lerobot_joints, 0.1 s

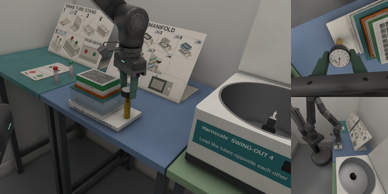R joints -15 38 93 0 49 -7, 529 56 940, 0 0 -100, -37 93 0, 43. Torso joints 489. Base. Camera 368 -595 1281, 29 84 -47, 96 -28 9
{"j1.pos": -14.7, "j2.pos": 38.3, "j3.pos": 92.8, "j4.pos": 0.0, "j5.pos": 48.7, "j6.pos": -6.8, "grip.pos": 39, "t1.pos": 489.0, "forward.pos": 0.0, "left.pos": 0.0, "turn_left.pos": 0.0}

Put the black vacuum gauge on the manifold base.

{"j1.pos": -14.7, "j2.pos": 38.8, "j3.pos": 92.9, "j4.pos": 0.0, "j5.pos": 48.1, "j6.pos": -6.8, "grip.pos": 30, "t1.pos": 489.1, "forward.pos": 0.1, "left.pos": 0.0, "turn_left.pos": 0.0}
